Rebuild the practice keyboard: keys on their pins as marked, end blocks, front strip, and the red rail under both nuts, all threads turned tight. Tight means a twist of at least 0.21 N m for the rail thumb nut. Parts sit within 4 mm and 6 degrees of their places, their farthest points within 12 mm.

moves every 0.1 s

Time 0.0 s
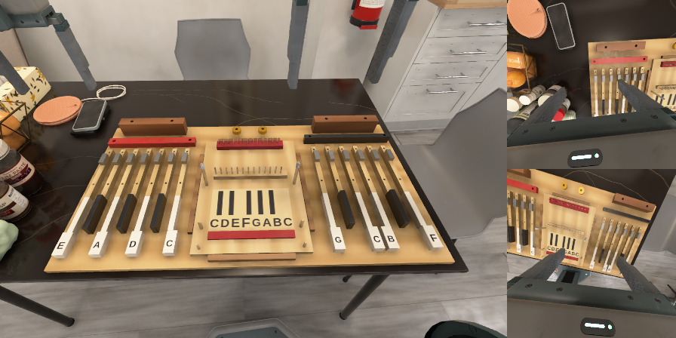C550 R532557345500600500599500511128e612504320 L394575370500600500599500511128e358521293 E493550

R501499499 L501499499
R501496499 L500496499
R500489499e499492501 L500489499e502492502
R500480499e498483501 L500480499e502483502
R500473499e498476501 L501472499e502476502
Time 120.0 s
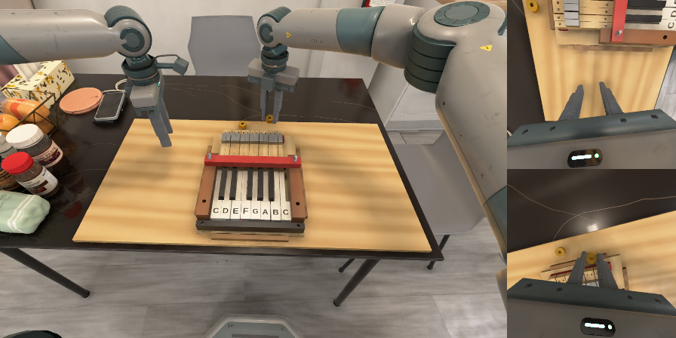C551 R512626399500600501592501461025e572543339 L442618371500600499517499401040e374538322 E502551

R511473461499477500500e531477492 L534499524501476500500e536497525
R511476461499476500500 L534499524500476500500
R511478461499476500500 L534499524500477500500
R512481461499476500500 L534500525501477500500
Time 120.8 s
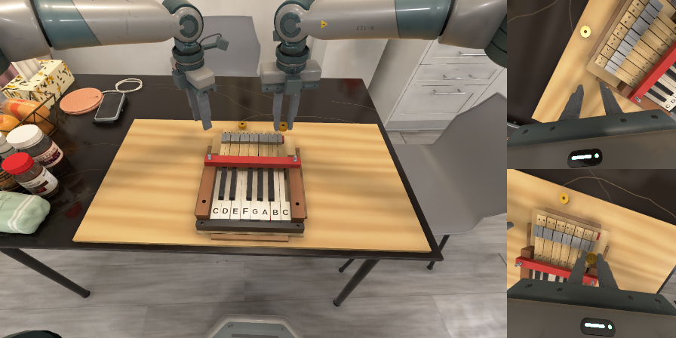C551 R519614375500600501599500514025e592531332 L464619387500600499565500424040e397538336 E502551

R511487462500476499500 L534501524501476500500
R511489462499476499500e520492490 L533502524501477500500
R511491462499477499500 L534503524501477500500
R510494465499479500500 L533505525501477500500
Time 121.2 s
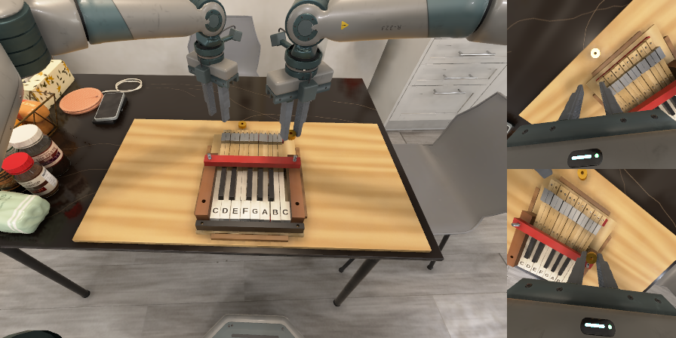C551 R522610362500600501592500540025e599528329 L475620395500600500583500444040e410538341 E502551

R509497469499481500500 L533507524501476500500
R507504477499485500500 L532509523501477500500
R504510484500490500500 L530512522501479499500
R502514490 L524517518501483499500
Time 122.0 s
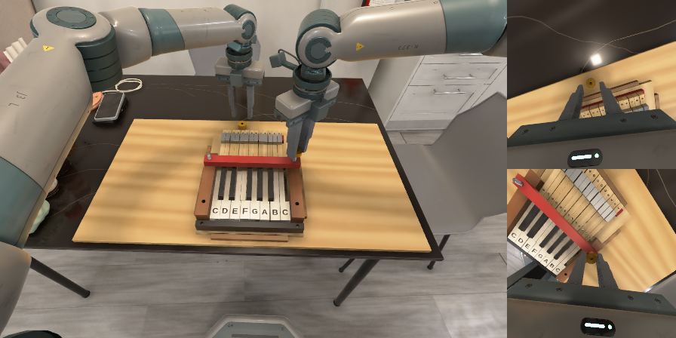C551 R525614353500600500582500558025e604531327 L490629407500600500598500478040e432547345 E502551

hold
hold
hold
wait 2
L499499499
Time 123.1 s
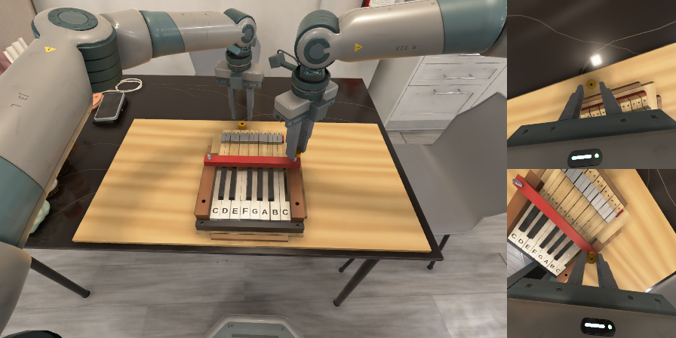C551 R525614353500600500582500558025e604531327 L490631407501600501598500478040e432547345 E502551

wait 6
R500500499 L499501498499500500500
R500501499 L498504498
R500503499 L498510498499500501500
R500505499 L499515498
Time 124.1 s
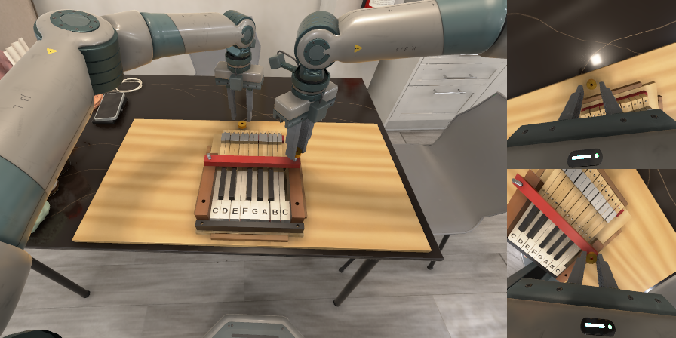C551 R525615353500600500582500558025e604531327 L489632407500600500598500478040e432548345 E502551

R500509499 L499518499
R500511499 L500517499
R500512499 L500513499
R500509499e498504502 L500509499
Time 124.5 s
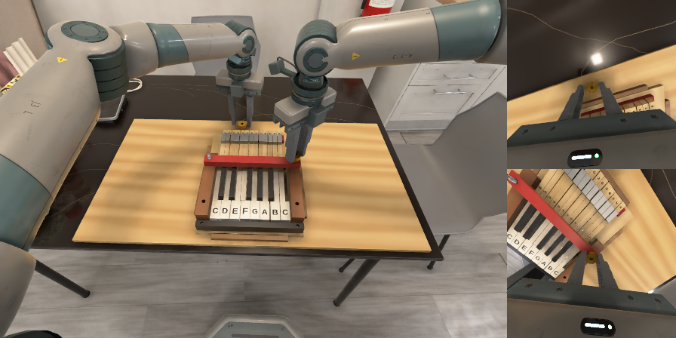C551 R525618353500600500582500558025e604533328 L489638407500600499598500478040e433552345 E502551

R500506499 L500505499
hold
hold
hold
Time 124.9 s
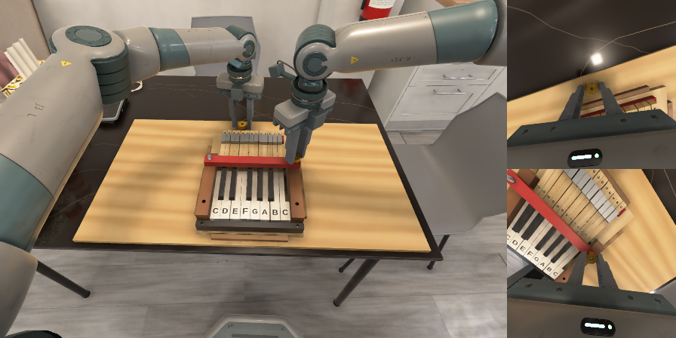C551 R525620354500600500582500558025e604533328 L489640407500600499598500478040e433553346 E502551

hold
L499499499500500500460
hold
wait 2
L500498499
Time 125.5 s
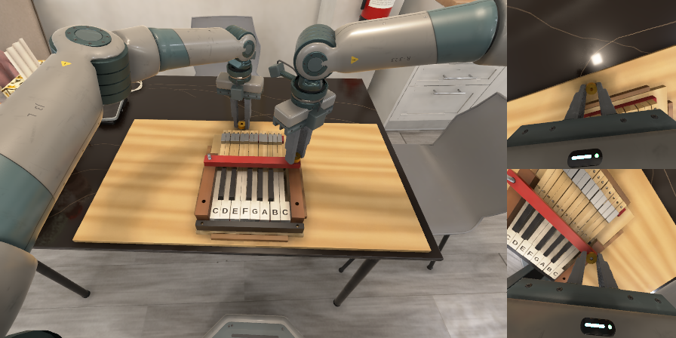C551 R525620354500600500582500558025e604533328 L489640407500600499598500478026e433553346 E502551

L500492498
L499484497500498500500
L496473489500493500500
L492466480500486500500e478475497
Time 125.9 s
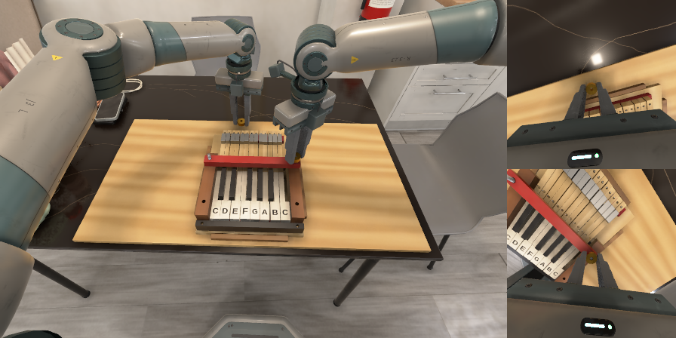C551 R525620354500600500582500558025e604533328 L489634405500600500598500482026e432551345 E502551

L489465471500481500500e470470495
L487467467499477500500e469469493
L487471464499476499500
L487473464499475500500
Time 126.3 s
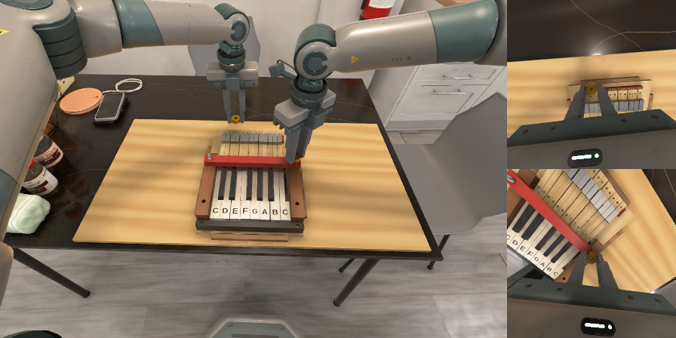C551 R525619354500600500582500558025e604533328 L485624395500600500600500507026e421540344 E502551

L487476463499475500500
L487477463499475500500
L487479463499475500500
L486480464499475500500
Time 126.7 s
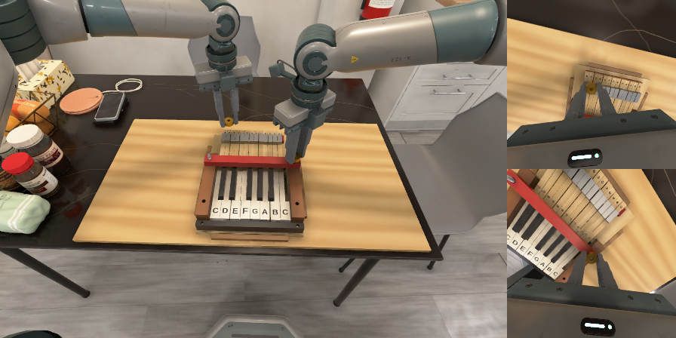C551 R525619354500600500582500558025e604533328 L481617384500600500594500535026e411533340 E502551

L486482464499475500500e476480488
L487483464500475500500
L487484463500475500500
L487485463499475500500
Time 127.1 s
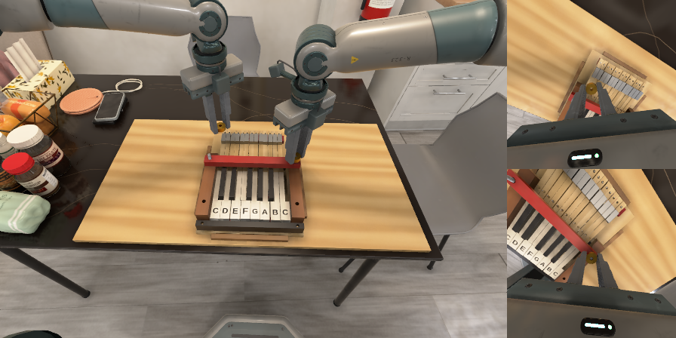C551 R525620354500600500582500558025e604533328 L476612372500600500580500560026e402526336 E502551

L487487464499475500500
L487490464499475500500
L488493466499476500500
L489498469499479500500e486491490
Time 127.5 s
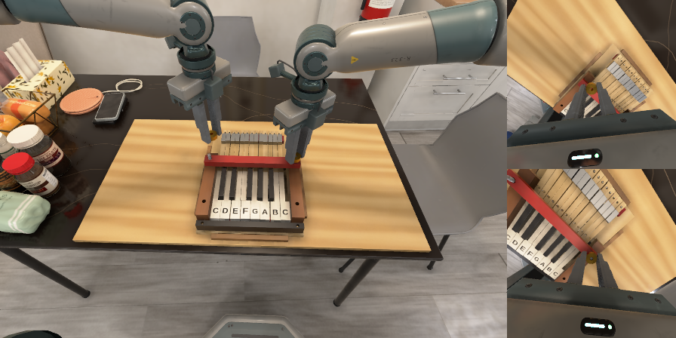C551 R525620354500600500582500558025e604533328 L472609361500600500561500579026e396521332 E502551

L492506476499483500500
L494513482500488500500
L497516489
L498515495500497500500
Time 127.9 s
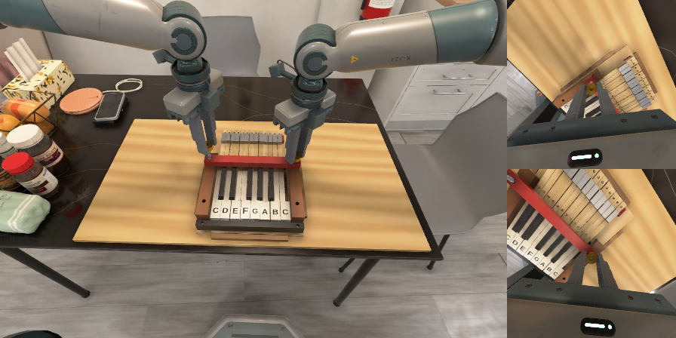C551 R525619354500600500582500558025e604533328 L470612356500600500550500587026e393520330 E502551

L499511498
hold
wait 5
L501499500
hold
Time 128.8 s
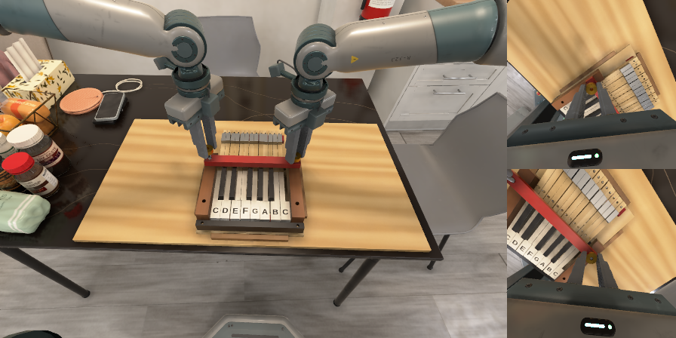C551 R525619354500600500582500558025e604533328 L470615355500600499549500587026e393522331 E502551

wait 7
L500500499
L500501499
L500503499
L500506500
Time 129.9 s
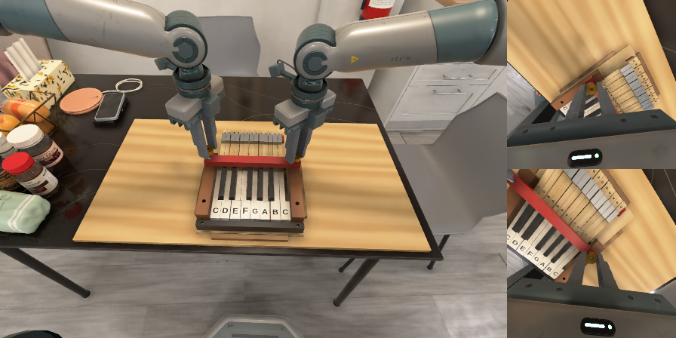C551 R525619354500600500582500558025e604533328 L470615356500600499549500587026e393522331 E502551

L500509500
L500512499
L500512499
L500510499
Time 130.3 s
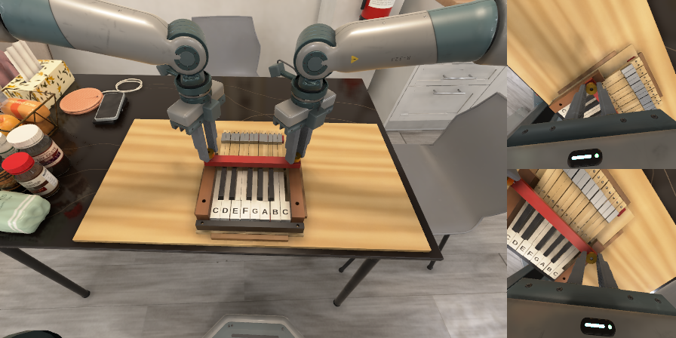C551 R525619354500600500582500558025e604533328 L470619356500600499549500587026e393525332 E502551

hold
hold
L500503499
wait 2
R500502499500512500500 L500503499500513500500
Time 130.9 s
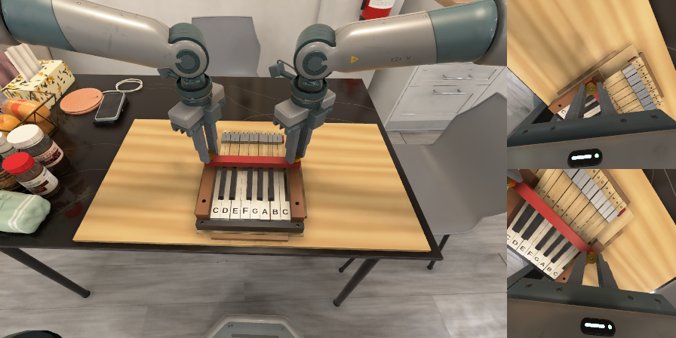C551 R525619354500600500582500558025e604533328 L470620356500600500549500587026e393525332 E502551

R500502499500527500500 L500503499500527500500e501505502
R500502498500545500500 L500502499500546500500
R500502498500559500500e496497501 L500502499500559500500
R500502498500568500500 L500502499500568500500
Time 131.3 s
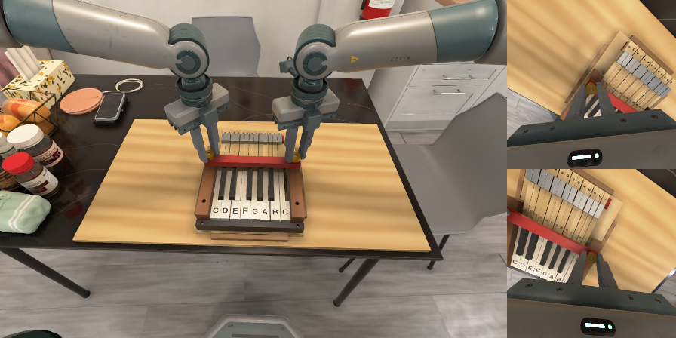C551 R525620354500600500598500520025e604533328 L470620356500600500580500559025e393527332 E502551

R499502498500573500500e495493501 L500502499500572500500e499510502
R499502498500574500500 L500502499500574500500
R499502498500575500500 L500502499500575500500
R499502498500575500500e495493501 L500502499500575500500e500511502
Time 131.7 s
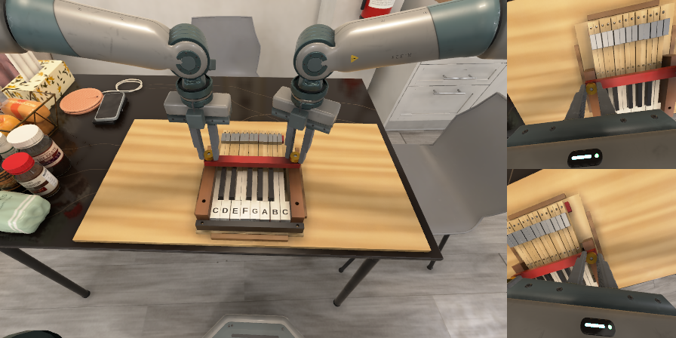C551 R525620354500600500582500442025e603530328 L470620356500600500598500482025e392530333 E502551

R499502498500575500500 L500502499500575500500
R498502498500574500500e494491500 L500502499500575500500e500508502
R498502499500574500500 L500502499500575500500
R498502499500575501500e494491500 L500502499500575500500
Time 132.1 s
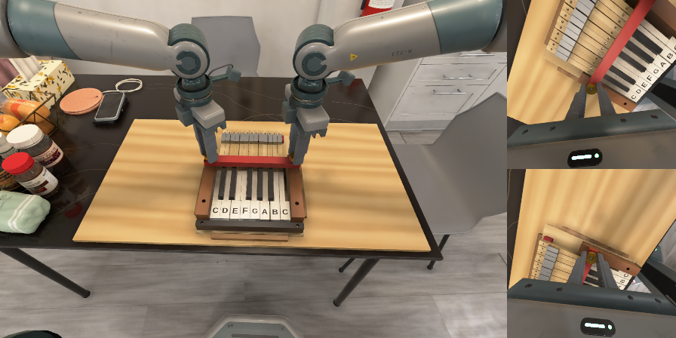C551 R525620354501600500513500401025e601527328 L470620356499600500553500415025e391532333 E502551

R498502499500575501500 L501502499500574500500
R498502499500575501500 L501502499500574500500e500509502
R498502499500575501500 L501502499500575500500
R498502500500575501500e493490500 L501502499500575500500e500507501
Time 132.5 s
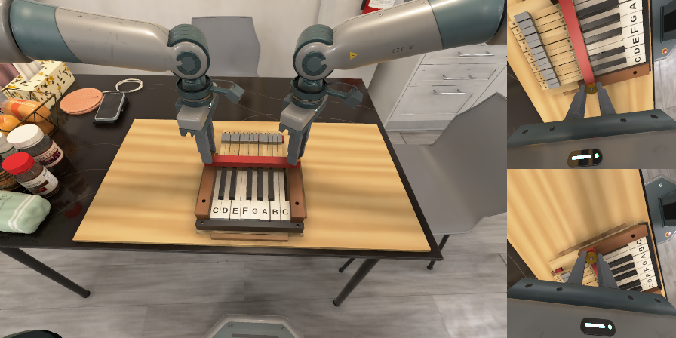C551 R525620354500600500435500424025e600523327 L470620356499600500473500404025e391534333 E502551

R498502500500574501500 L501501499500575500500
R498502500500574500500 L500501499500575500500
R498502500501575500500 L500501499500575500500e500507501
R499502500501575500500 L500501499500575500500
